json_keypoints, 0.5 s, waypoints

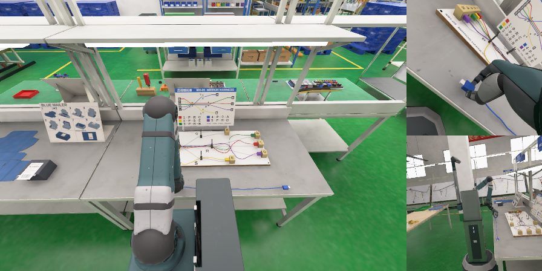R 67 -318 861, -2 10 -99, 1 -99 -10, 5, tips 15 34 124, 16 64 125, 7 44 64. Base. Head -92 46. Camera -62 92 1709, -2 -70 -72, -100 3 0
{"arm": {"points": [69.6, -329.6, 980.2, 67.4, -305.2, 862.1, 67.6, -330.2, 859.6], "thumb": [15.2, 34.0, 123.5], "index": [15.8, 64.0, 124.8], "middle": [6.8, 44.1, 63.8]}, "base": [0.0, 0.0, 0.000], "head": [-1.600, 0.798]}

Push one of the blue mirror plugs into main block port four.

{"arm": {"points": [67.7, -375.5, 1024.1, 66.7, -364.9, 904.2, 66.6, -384.9, 904.1], "thumb": [19.2, 66.8, 107.1], "index": [21.2, 29.8, 108.5], "middle": [6.8, 44.5, 63.1]}, "base": [0.1, 0.0, 0.000], "head": [-1.598, 0.798]}
